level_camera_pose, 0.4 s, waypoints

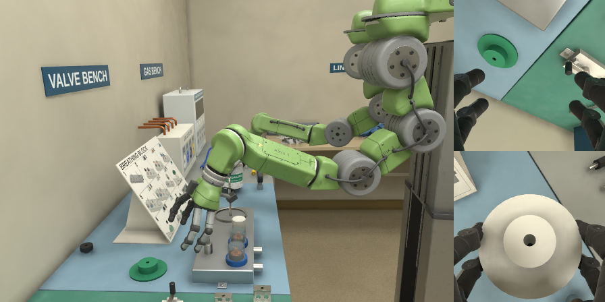R 7 450 1450, -49 82 29, 51 0 86, 87, tips 18 -51 146, 18 52 147, -18 52 147, -18 -50 146. L -119 406 789, -49 87 -2, 39 20 -90, 96, tips 18 56 147, 18 -56 147, -18 -56 146, -18 56 146. Base. Camera 1407, -1 25 97, 100 3 0
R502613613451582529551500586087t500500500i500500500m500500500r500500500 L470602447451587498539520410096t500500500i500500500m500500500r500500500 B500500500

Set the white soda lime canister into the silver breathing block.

R501586588448584519533499594072t500554483i500425465m500426468r500573465 L470601447451587498539520410096t500499500
